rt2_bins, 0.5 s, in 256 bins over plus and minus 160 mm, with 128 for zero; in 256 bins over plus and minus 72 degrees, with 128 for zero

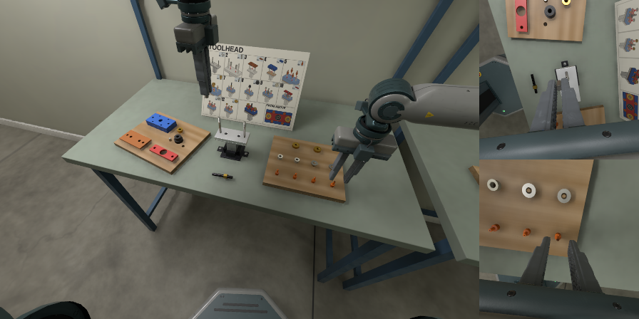R 485 -290 925, -1 0 -100, -24 -97 0, 30. L 647 115 1113, 0 1 -100, 96 -28 -1, 9. Base. Head 2 49. Camera 134 1 1401, 65 2 -76, 3 -100 0

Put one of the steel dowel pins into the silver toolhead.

0 128 128 128 128 128 128 195 125 75 89 128 128 131 255 128 128 128 128 128
